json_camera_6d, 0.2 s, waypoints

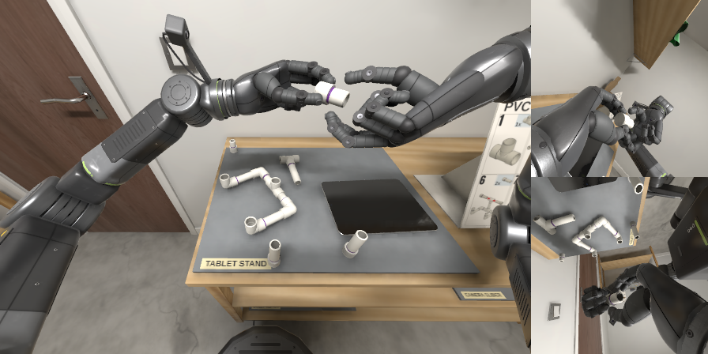R 111 -108 248, -80 -44 41, -35 89 29, 39, tips 15 20 124, 24 74 125, 6 74 125, -10 41 63, -21 40 56. L 80 -126 262, 79 45 -42, -60 70 -39, 19, tips 15 -30 124, 24 -63 125, 7 -64 126, -10 -43 56, -22 -42 51. Base. Head 0 35. Camera 409, 0 -71 -71
{"right": {"position": [0.111, -0.108, 0.248], "rotation": [0.492, -0.086, 0.866, -0.346, 0.894, 0.285], "gripper": 0.039, "thumb": [0.015, 0.020, 0.124], "index": [0.024, 0.074, 0.125], "middle": [0.006, 0.074, 0.125], "ring": [-0.010, 0.041, 0.063], "little": [-0.021, 0.040, 0.056]}, "left": {"position": [0.080, -0.126, 0.262], "rotation": [-0.121, -0.559, -0.821, -0.603, 0.698, -0.386], "gripper": 0.019, "thumb": [0.015, -0.030, 0.124], "index": [0.024, -0.063, 0.125], "middle": [0.007, -0.064, 0.126], "ring": [-0.010, -0.043, 0.056], "little": [-0.022, -0.042, 0.051]}, "base": [0.000, 0.000, 0.000], "head": [0.000, 0.610]}

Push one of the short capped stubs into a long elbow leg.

{"right": {"position": [0.119, -0.104, 0.244], "rotation": [0.493, -0.078, 0.866, -0.346, 0.896, 0.278], "gripper": 0.040, "thumb": [0.015, 0.019, 0.124], "index": [0.024, 0.074, 0.125], "middle": [0.007, 0.075, 0.125], "ring": [-0.010, 0.041, 0.065], "little": [-0.022, 0.040, 0.060]}, "left": {"position": [0.071, -0.128, 0.266], "rotation": [-0.066, -0.524, -0.849, -0.616, 0.690, -0.378], "gripper": 0.004, "thumb": [0.016, -0.047, 0.119], "index": [0.023, -0.055, 0.123], "middle": [0.006, -0.054, 0.122], "ring": [-0.010, -0.043, 0.055], "little": [-0.021, -0.041, 0.052]}, "base": [0.000, 0.000, 0.000], "head": [-0.002, 0.611]}
